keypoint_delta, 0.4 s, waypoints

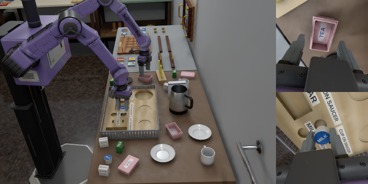R -121 854 1138, 0 100 -1, 96 0 -28, 34. L 2 868 1541, 0 100 0, -50 0 -86, 72. Base. Camera 937, -3 56 83, 100 5 0

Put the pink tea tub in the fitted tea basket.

R499515504503501499495501504 L500500500 B500500500
